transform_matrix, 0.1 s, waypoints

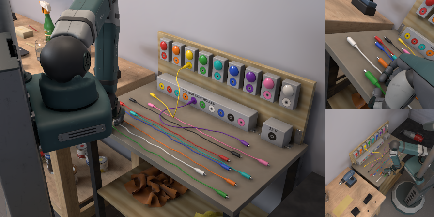R 248 328 857, -14 18 -97, 77 63 0, 8, tips 18 31 106, 18 63 108, 6 43 74. Base. Camera -62 -852 1656, 35 79 -51, 91 -41 -1
matrix: -0.619 0.773 -0.143 0.248 0.752 0.635 0.176 0.328 0.227 0.001 -0.974 0.857; gripper: 0.008; thumb: 0.018 0.031 0.106; index: 0.018 0.063 0.108; middle: 0.006 0.043 0.074
base: 0.000 0.000 0.000

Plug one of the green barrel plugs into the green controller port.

matrix: -0.618 0.773 -0.146 0.248 0.752 0.635 0.178 0.327 0.230 0.000 -0.973 0.854; gripper: 0.009; thumb: 0.018 0.030 0.107
base: 0.000 0.000 0.001
